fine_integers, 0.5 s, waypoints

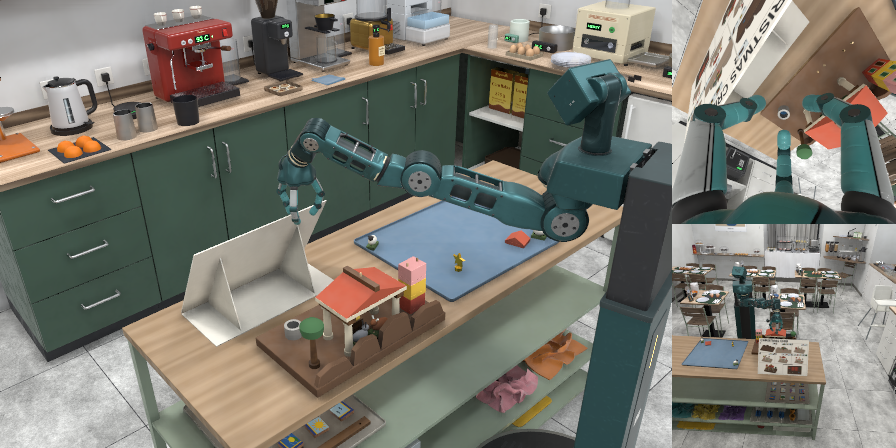R 664 269 305, 1 -1 -100, -100 2 -1, 51, tips 0 -34 153, 29 17 152, -29 17 152. Base. Camera -361 1381 1111, 55 -68 -49, -79 -61 -4
66430,26860,30508,-21950,22464,-250,5086,0,-3358,15262,2930,1692,15249,-2925,1688,15228,0,0,0

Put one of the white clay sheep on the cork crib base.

71455,7482,29311,-16887,26461,-123,4388,0,-3051,15314,2611,1508,15309,-2659,1535,15287,0,0,-5
